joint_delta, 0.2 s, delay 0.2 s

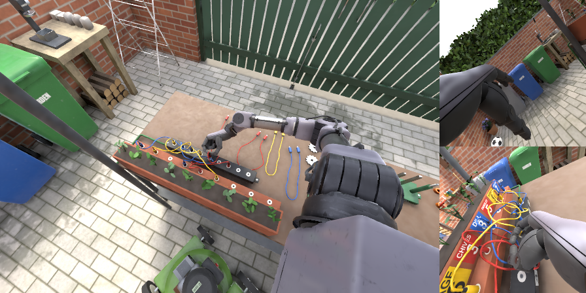R joints -16 55 99 106 -47 14, 398 -357 76, -10 87 -49, 96 -5 -28, 0, tips 14 39 108, 21 53 110, 5 45 64, -12 42 56, -28 40 52. L joints -30 24 129 1 -27 15, 416 322 138, 55 1 -83, -82 16 -54, 96, tips 15 12 123, 26 -105 124, 5 -106 125, -16 -106 122, -40 -102 103. Torso joints 526. Base. Head -63 60. Camera 190 -59 782, 23 -44 -87, -89 -45 0

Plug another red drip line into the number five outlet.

R515475481472475506500t502504498i500495497m500500500r500500500l500500500 L500501500499500501500 E500500
